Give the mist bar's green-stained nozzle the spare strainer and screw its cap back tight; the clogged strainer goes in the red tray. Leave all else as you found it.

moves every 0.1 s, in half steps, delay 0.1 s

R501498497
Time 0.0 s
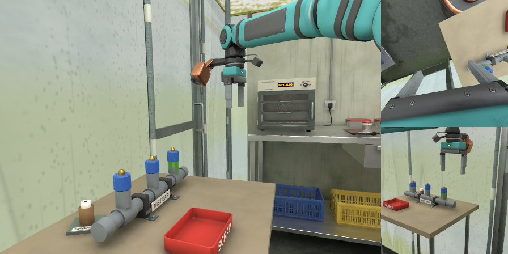C506 R539504464500600500450500413110

E492510
E472534
E444568
E418601
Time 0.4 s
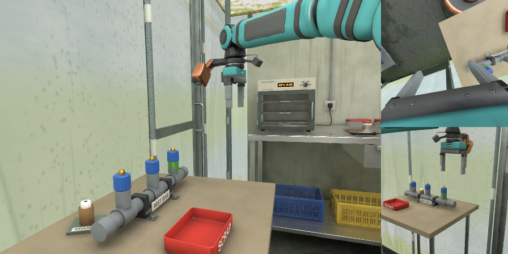C506 R539504464500600500450500413110

E402621
E400624
E413607
E439575
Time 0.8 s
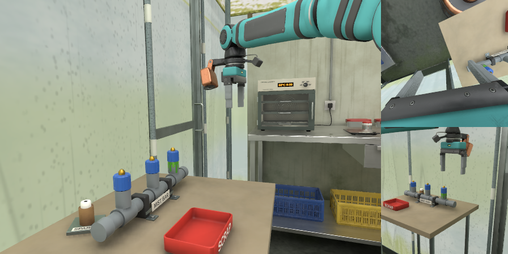C506 R539504464500600500450500413110

hold
hold
hold
hold
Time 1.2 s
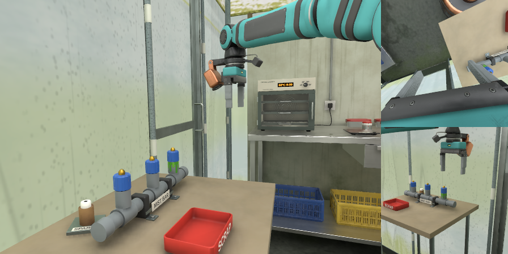C506 R539504464500600500450500413110

hold
hold
R493500492500514500500
R481504488500530500500
R464512479501560502500
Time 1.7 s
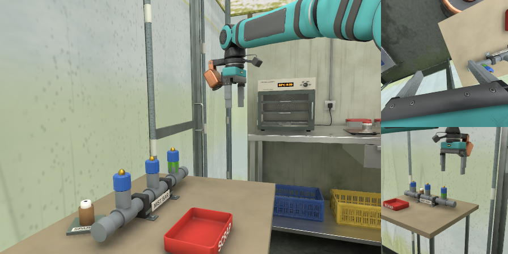C506 R538504464500600500444500417110

R449518474503584501500
R438522468500604500500
R432524464500612500500
R430526465500616500500
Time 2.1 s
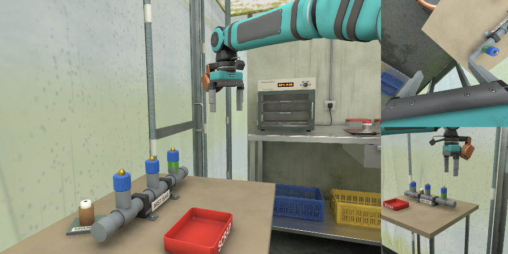C506 R528508459500600500409500460110

R430528465500618500500
R430528464500618500500
R430528466500618502500
R431528464500618502500
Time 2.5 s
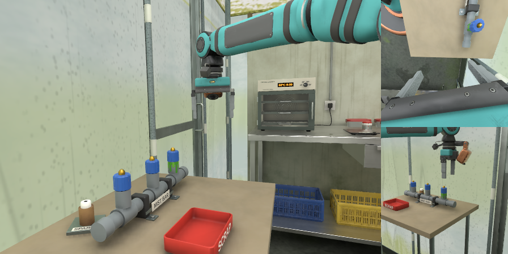C506 R516514454500600500404500529110

R431528465501618502460
R433528465500618500460
R432530467500618500465
R433532466500618500500
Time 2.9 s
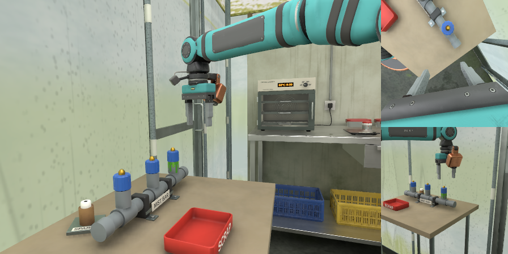C506 R504519448500600500447500585062

R431532466499618502500
R434534467499618502500
R437538468500616502500
R445546470500606500500
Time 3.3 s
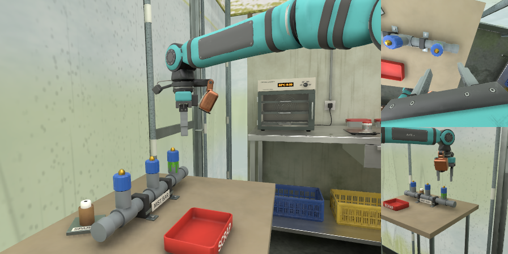C506 R492525443500600500515500599062

R458554478500586500500
R472560486500560500500
R488560493501532502500
R497552495499514503500
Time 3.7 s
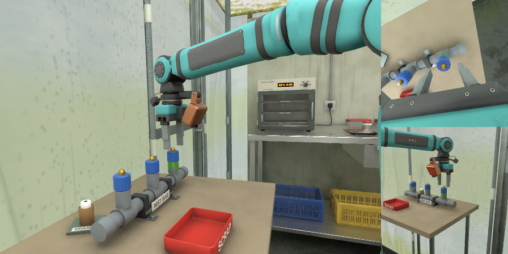C506 R486536440501600501554499584062

R501538497
R502524499
hold
hold
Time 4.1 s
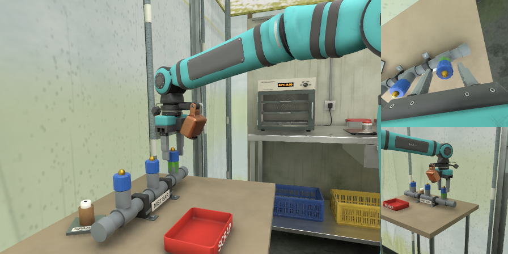C506 R486542440500600500556500583062

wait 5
R501496497
hold
R502496496
hold
hold
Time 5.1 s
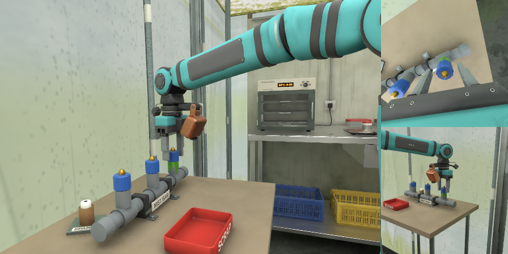C506 R486541439499600500555500583062

hold
R498500501
R497502502500500500460
R497502502500500500460
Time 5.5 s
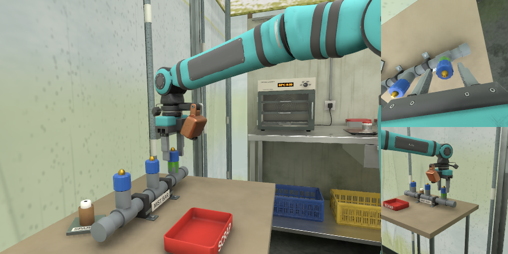C506 R486542440499600500555500583058

R500500500500500500460
R502498499502500499463
R501498497502492499500
R501498497500454500500
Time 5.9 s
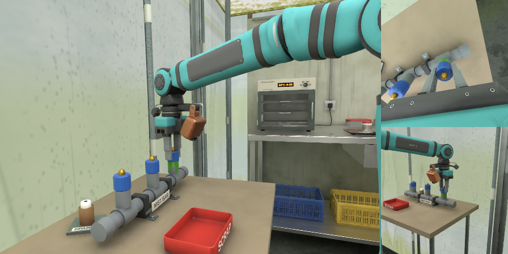C506 R486542440500600500555500584034

R501498497500408500500
R501498497502374499500
R501498497502362499500
R500498498502360500500
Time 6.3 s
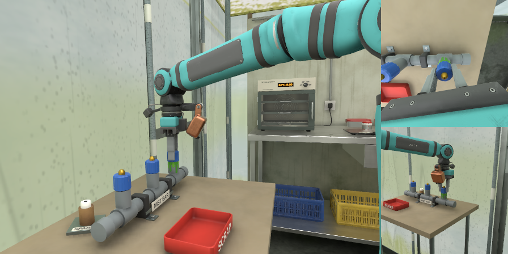C506 R486542440500600500495500600034

R500498498500360500500
R501498498500360500500
R501498498502362501500
R500498497502362501500
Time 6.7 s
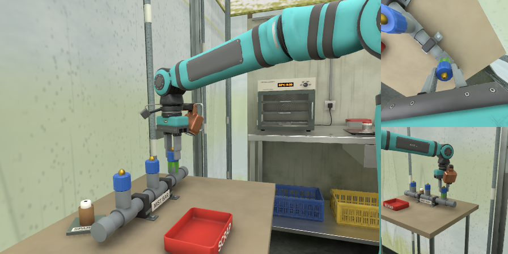C506 R486542440500600500422500563034

R500498497500362500500
R501498497502362499500
R501498498500362500500
R500498498500360500500
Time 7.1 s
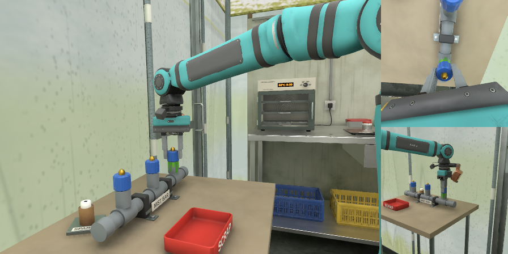C506 R486542440500600500401500485034

R500498498500360500500
R501498498502360501500
R501498498500362500500
R500498497500362500500
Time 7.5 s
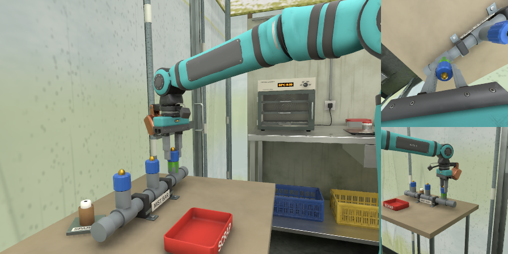C506 R486542440500600500445500416034

R501498497500362500500
R501498497500362500500
R502498498500362500500
R500498498500362500500
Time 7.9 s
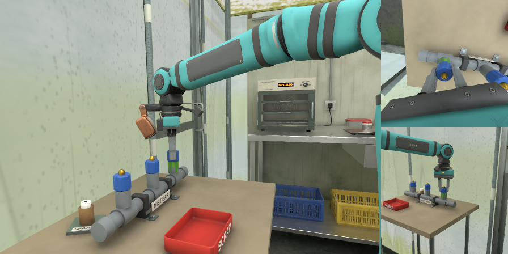C506 R486542440500600500525500403034

R500498498500360500500
R501498498500360500500
R501498498500360500500
R500498497500362500500
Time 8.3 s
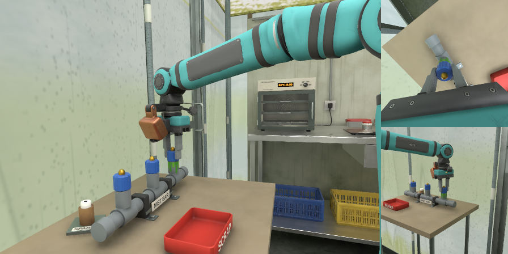C506 R486542440500600500589500454034

R501500497500362500500
R501500498500362500500
R500500498500368500500
R500500498500408500500
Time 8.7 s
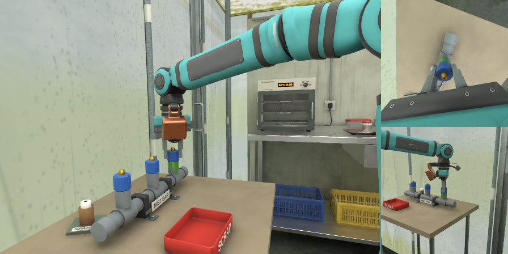C506 R486542440500600500594500534034

R501500498500452500500
hold
hold
hold
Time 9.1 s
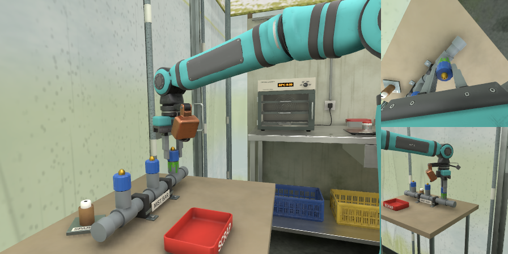C506 R486541440500600500585500553034

R501500498500504500512
R501500498500516500500
R501500498500554500500
R501498498500594500500
R501496498500626500500
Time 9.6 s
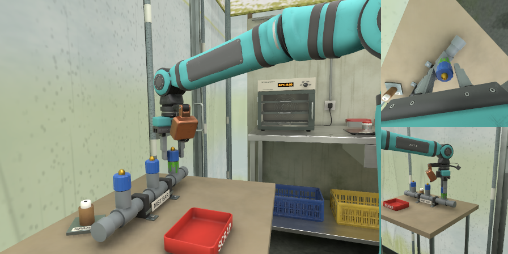C506 R485542440500600500592500538046

R501496498500636500500
R500498498500638500500
R502498498500638500500
R501498497501638502500
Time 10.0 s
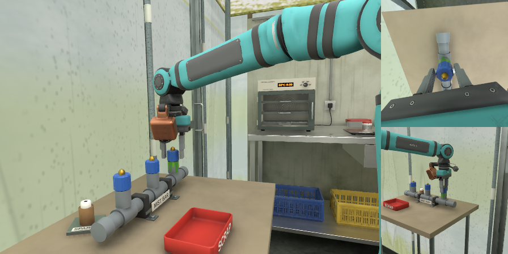C506 R485542440500600500591500460046

R502496496501638502500
R503496497501636501500
R501498498500636500500
R501498498500638500500
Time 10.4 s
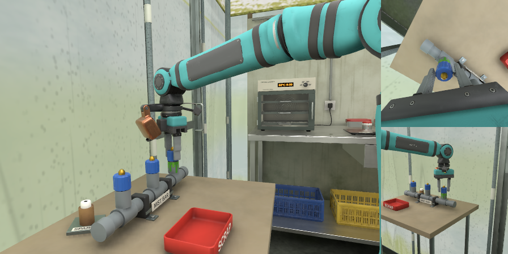C506 R486542440500600500532500405046

R500498498500638500500
R502498498500638500500
R502498498500638502500
R501498497501638502500
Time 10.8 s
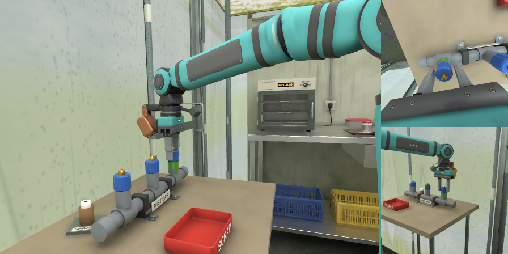C506 R486542440500600500451500413046

R500496497500638500500
R501496499500636500500
R500498500500636500500
R501498498500638500500
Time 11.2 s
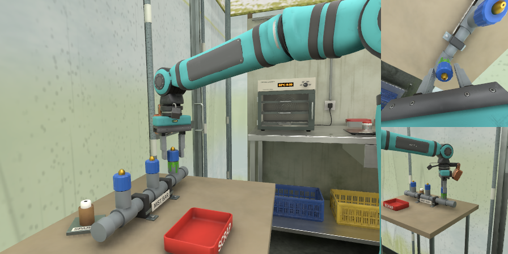C506 R485542440500600500403500477046

R500498498500638500500
R502498498500638498500
R501498498499630498500
R501498497500592500500
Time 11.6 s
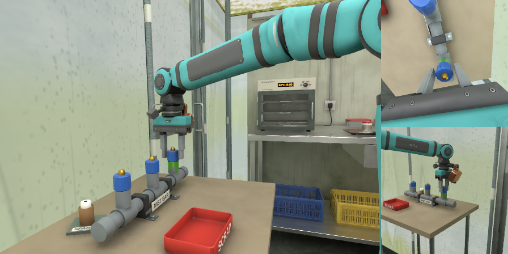C506 R486542440500600500417500556046

hold
hold
R501498498500502500460
R501498498500500500460
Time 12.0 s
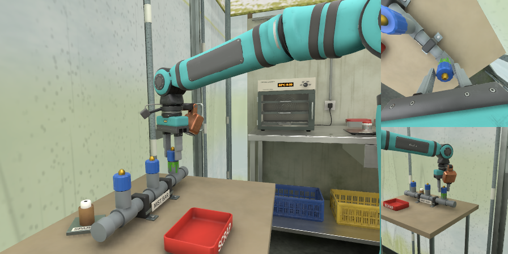C506 R485542440500600500438500578046

R501496498500500500460
R501496498500498500490
R501496498501492498490
R501496498501454498490
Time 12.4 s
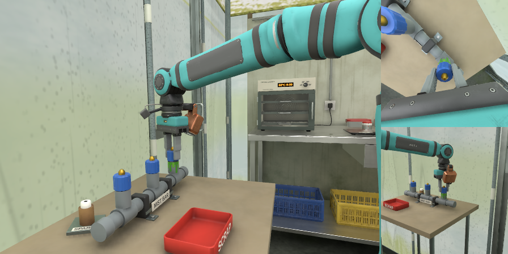C506 R485542440500600500438500578035

R501496498500408500500
R501496499500374500500
R502496499500364500500
R502496499502362499500
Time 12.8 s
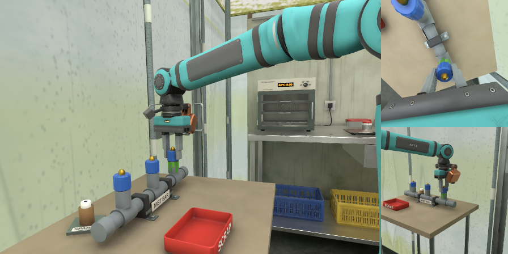C506 R485542440500600500407500536035

R502496499502362499500
R500496500502362500500
R500496498502362500500
R501496498502362501500
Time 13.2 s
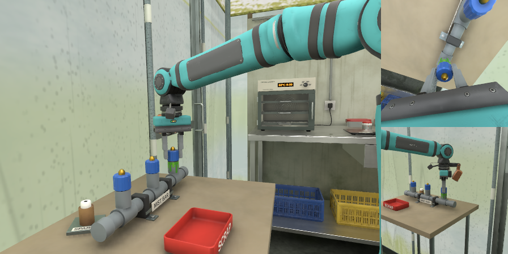C506 R486542440500600500411500455035

R500496500502360501500
R500496500500360500500
R499496498500360500500
R499496498500362500500
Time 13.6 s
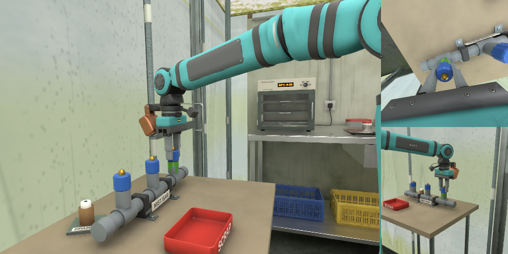C506 R486542440500600500474500403035

R500496498500362500500
R500496498500362500500
R499496498500362500500
R499496497500362500500
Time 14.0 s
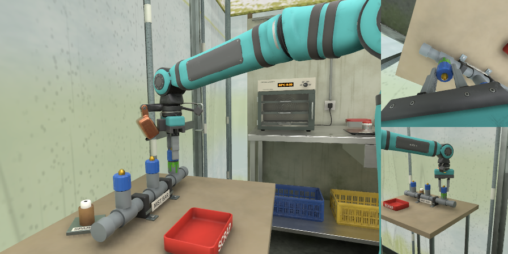C506 R486542440500600500554500416035

R500498497500360500500
R499498496500360500500
R500498496500360500500
R501498496500362500500
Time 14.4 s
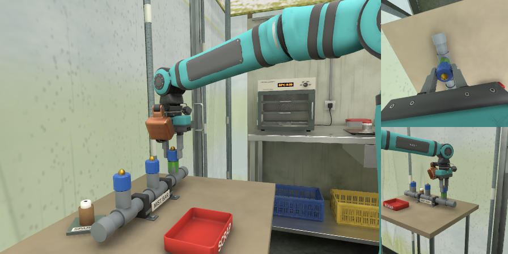C506 R486542440500600500599500484035

R500498496500370500500
R501498496500408500500
R501498496500452500500
hold
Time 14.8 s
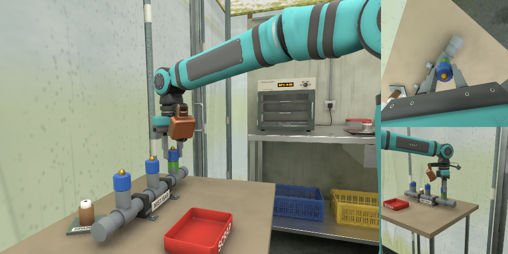C506 R485541440500600500586500551035

hold
hold
R500498496500504500511
R500498496500514500500
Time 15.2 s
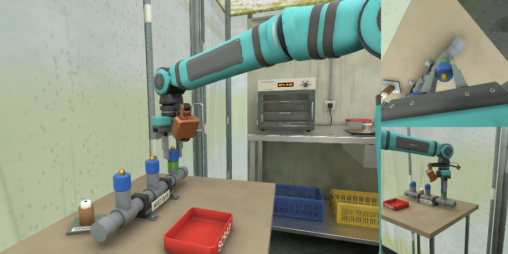C506 R485541440500600500585500553043

R502498497500554500500
R501498498500596500500
R503498499500626500500
R501498498499636502500
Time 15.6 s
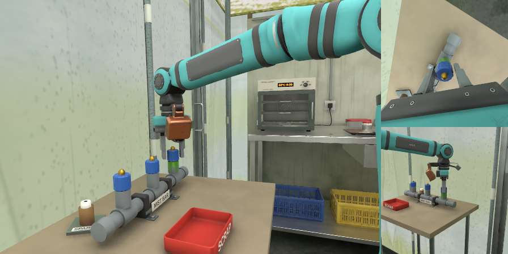C506 R485542440500600500599500510046

R502498498500636502500
R502496498500638502500
R501496497500638500500
R501498497500638500500
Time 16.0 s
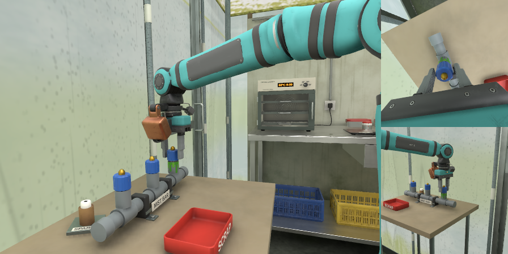C506 R486541440500600500575500433046

R501498499500638500500
R501498498500638500500
R501498498502638501500
R500498498502636500500
